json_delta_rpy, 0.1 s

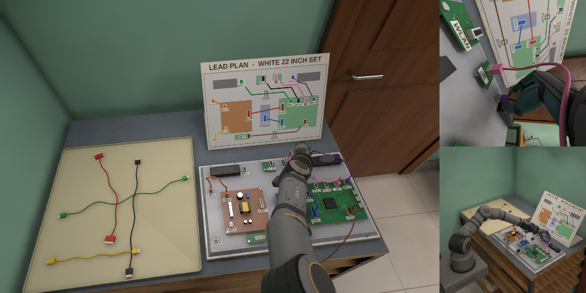R 676 -107 900, 10 -60 -80, 97 -12 21, 8, tips 13 25 104, 13 55 105, 6 36 62. Base. Camera 255 233 1601, 58 -7 -81, -12 -99 0

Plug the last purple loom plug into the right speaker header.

{"arm": {"position": {"x": -0.5, "y": 0.2, "z": 1.2}, "rotation": {"roll": -0.3, "pitch": 3.0, "yaw": 1.5}}}
